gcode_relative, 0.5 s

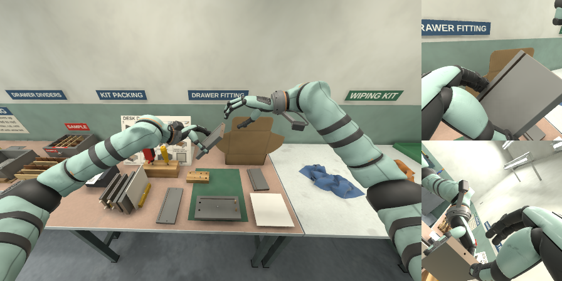R 506 -60 429, 13 62 -77, 5 78 63, 40, tips 13 13 104, 18 66 105, 3 65 105. L 522 21 333, -6 -78 -62, -99 12 -5, 74, tips 12 3 105, 17 -83 105, 4 -84 105. Base. Camera 122 -3 631, 81 3 -59, 3 -100 -1

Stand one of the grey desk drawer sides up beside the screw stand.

T1 G91 G1 X1.4 Y2.0 Z-0.5 A0.0 B0.0 C0.0 S39.8
T2 G91 G1 X1.2 Y1.8 Z-0.6 A0.0 B0.0 C0.0 S58.9
M100 (base) -14.2 -22.4 0.0
